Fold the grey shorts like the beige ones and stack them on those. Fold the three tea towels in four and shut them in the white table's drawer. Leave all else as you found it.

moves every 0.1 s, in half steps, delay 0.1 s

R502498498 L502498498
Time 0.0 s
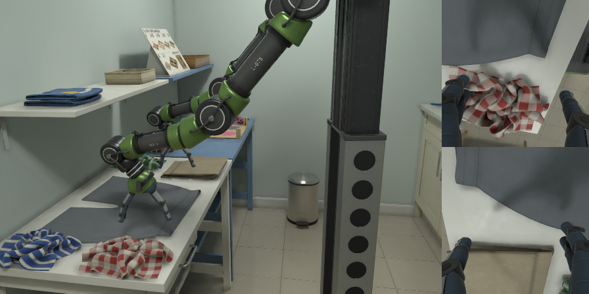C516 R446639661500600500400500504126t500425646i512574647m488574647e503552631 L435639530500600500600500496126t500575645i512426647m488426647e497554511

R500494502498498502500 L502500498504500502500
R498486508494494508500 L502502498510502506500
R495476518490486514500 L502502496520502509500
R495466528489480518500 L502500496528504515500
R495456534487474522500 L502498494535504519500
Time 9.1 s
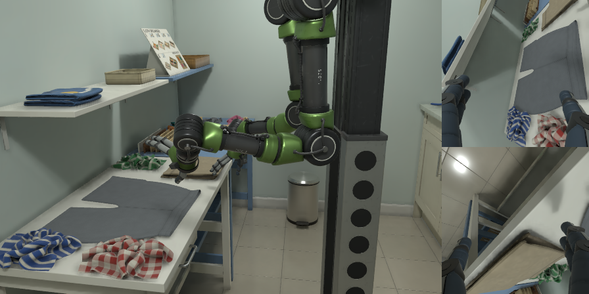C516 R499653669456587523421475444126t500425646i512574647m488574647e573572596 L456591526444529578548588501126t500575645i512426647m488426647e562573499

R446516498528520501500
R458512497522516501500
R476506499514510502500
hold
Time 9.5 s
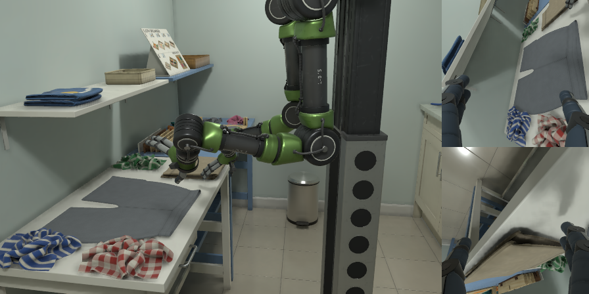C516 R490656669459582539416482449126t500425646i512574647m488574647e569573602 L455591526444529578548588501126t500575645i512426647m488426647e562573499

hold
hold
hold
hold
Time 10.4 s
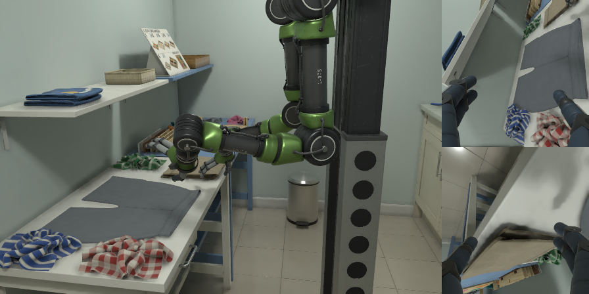C516 R485650666453578541416474452107t500437646i512561647m488561647e571572602 L454592525440530574550586506108t500563646i512438647m488438647e562573499

R432446446493512540500t500511500i500489500m500489500 L475504483506472490500t500489500i500511500m500511500
R436454442491514540500t500512500i500488500m500488500 L475506483506472488500t500488500i500512500m500512500
R440460440489514540500t500511500i500489500m500489500 L475506483506472488500t500489500i500512500m500512500
R444470438487514538500t500511500i500489500m500489500 L477506483508472488500t500489500i500512500m500512500
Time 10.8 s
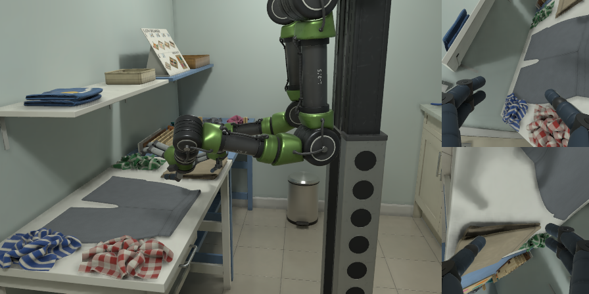C516 R473642657439567543421454460080t500451646i512548647m488548647e573572604 L449593522431532565554582517079t500549646i512452647m488452647e562573499

R448474436485514538500t500503500i500498500m500498500 L479506483508472488500t500496500i500503500m500503500
R454478431483514537500t500512498i500491499m500491499 L479506481508472488500t500487498i500510499m500510499
R458478429481514537500t500502500i500498500m500498500 L479506481508472488500t500498500i500502500m500502500
R464480427477514535500t500512498i500490499m500490499 L481506479508470488500t500488498i500510499m500510499
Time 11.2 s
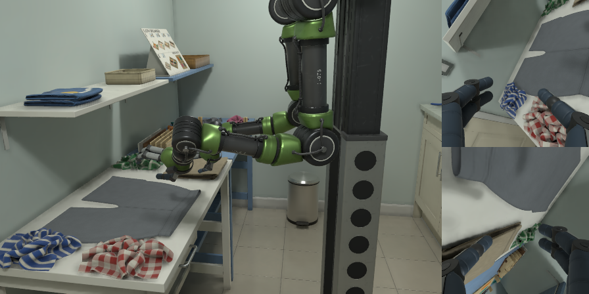C516 R463637646430556544430434472061t500461645i512539646m488539646e573572606 L444594519424535554556577529058t500537645i512462646m488462646e561573499

R468480427477516533500t500498500i500500501m500500501 L483506480510470488500t500503500i500499500m500499500
R472480425475516531500i500501500m500501500 L483506480510470488500
R476480423473516529500t500495501 L485508480510472488500t500506501
R482476421471516527500 L485508478510472488500
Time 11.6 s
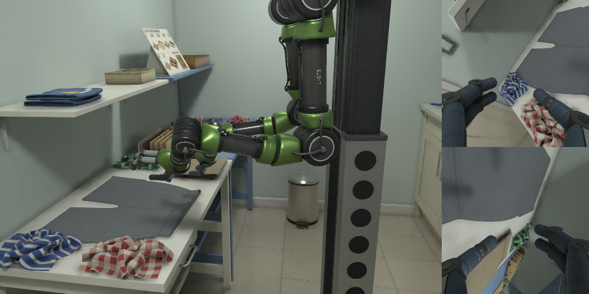C516 R457634633424548544442419488058t500462645i512537647m488537647e574572608 L441596515418538542556571543057t500538645i512464646m488464646e561573499

R488474418469516525500 L485508478510472488500
R493472416469516523500 L487508478512472488500
R497474416467516521500 L489508478512472488500
R503476416467516519500 L489508478512470488500
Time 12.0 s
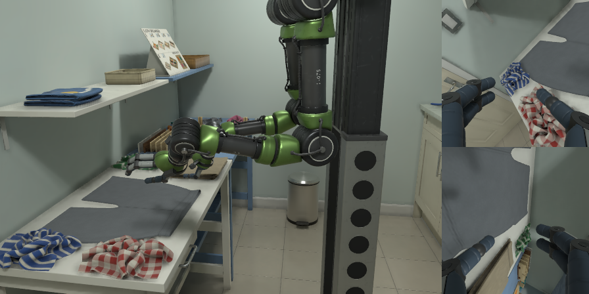C516 R455629619422545543454412508061t500461645i512538647m488538647e574572610 L438597511415542531553564556060t500540645i512463646m488463646e561573498

R507476414464518517500 L489508480512470488500
R513478414464518513500 L491508480512470486500
R519480413462518511500 L493508480514472486500
R525484411462516509500 L495510480514472488500
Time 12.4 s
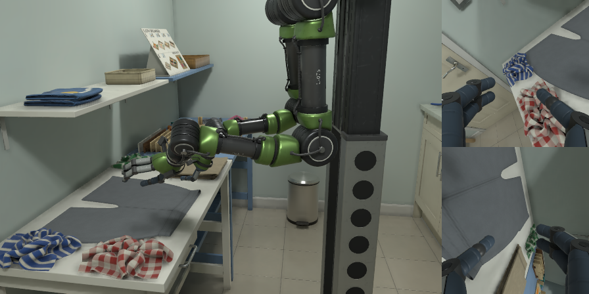C516 R456625604422546543465412531061t500461645i512538647m488538647e574572613 L436599507414548519546556569060t500540645i512463646m488463646e560573498

R529484411460516507500 L495510482514472488500
R535486411460516503500 L495510482514472488500
R539486411460516499500 L498510484514472488500
R545488411460516497500 L498510484514472488500
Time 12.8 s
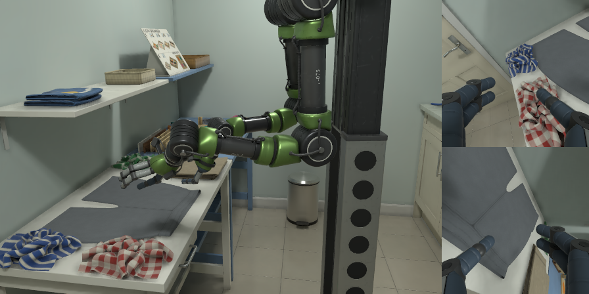C516 R461623589425553539472420554061t500461645i512538647m488538647e575572616 L435601504416553509538546580060t500540645i512463646m488463646e560573498

R549490410462516495500 L500510484516472488500
R555490410462516491500 L500510486516472488500
R561490412462514489500 L502510486516472488500
R567490412462514485500 L502510488516472488500
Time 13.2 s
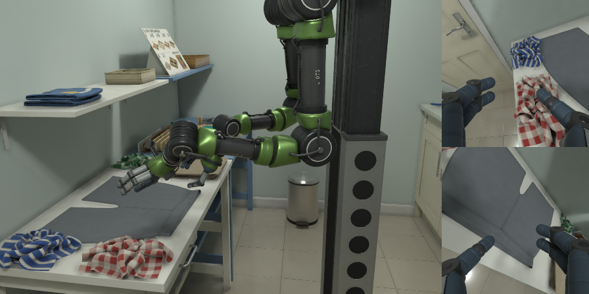C516 R470622574430564533476436573061t500461645i512538647m488538647e573571619 L434603501419559501527536589060t500540645i512463646m488463646e560573498

R573492414463514483500 L502510488516472488500
R578492416465514481500 L502510490518474487500
R582490420465512479500 L504510490518474487500
R586488423467512477500 L504510492518474489500
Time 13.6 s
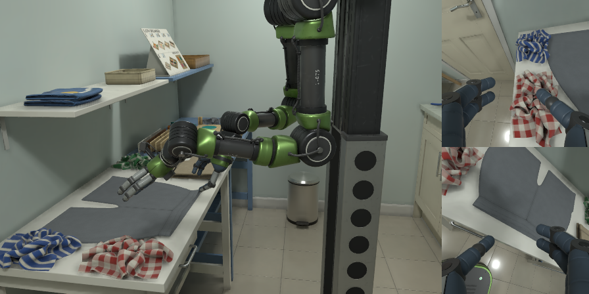C516 R482621559440576524478455586061t500461645i512538647m488538647e572571622 L434606499424565494514525596060t500540645i512463646m488463646e559573498

R590488425469510475500 L504510494516474490500
R594486429471510473500 L506510496516476490500
R596486433473510471500 L506508496516476490500
R596484439475508469500 L506508496518476489500
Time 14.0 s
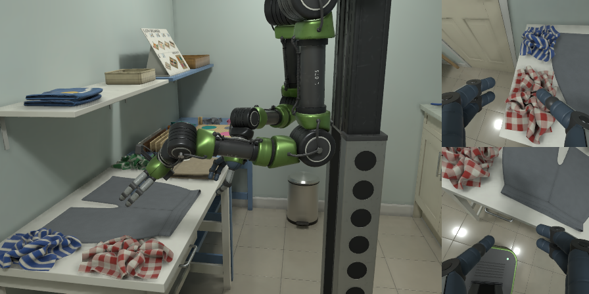C516 R497619546453587513478474594061t500461645i512538647m488538647e570571625 L435608498430571490501515599060t500540645i512463646m488463646e559573498

R598482443477508469500 L506508496518478489500
R602480447479506467500 L506508498518478489500
R603478451481506469500 L506508498516480490500
R589482461483506472500 L504506500514482492500
